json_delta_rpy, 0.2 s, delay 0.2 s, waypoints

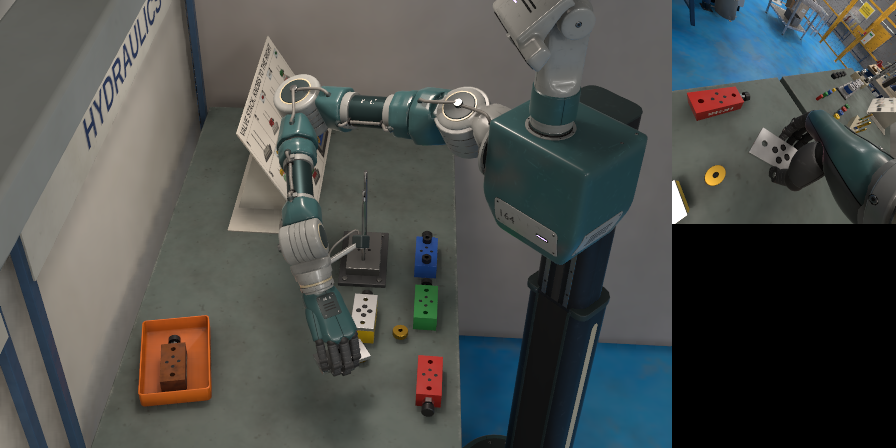R 385 -135 99, -4 0 -100, 26 97 -1, 41, tips 15 18 124, 21 74 126, 4 74 125, -12 74 122, -28 70 109. Base. Camera 1114 731 1334, -49 -59 -64, -76 65 -1

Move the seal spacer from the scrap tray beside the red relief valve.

{"arm": {"position": {"x": -34.5, "y": 39.7, "z": 2.0}, "rotation": {"roll": 0.0, "pitch": -0.1, "yaw": 17.9}, "grip": 0.29, "thumb": {"thumb_x": 0.5, "thumb_y": 14.9, "thumb_z": -2.8}, "index": {"index_x": -0.2, "index_y": -7.9, "index_z": -1.3}, "middle": {"middle_x": 0.2, "middle_y": -5.2, "middle_z": -1.2}, "ring": {"ring_x": 0.1, "ring_y": -1.8, "ring_z": -0.3}, "little": {"little_x": 0.0, "little_y": -0.2, "little_z": 0.0}}, "base": {"forward": -0.1, "left": 0.0, "turn_left": 0.0}}
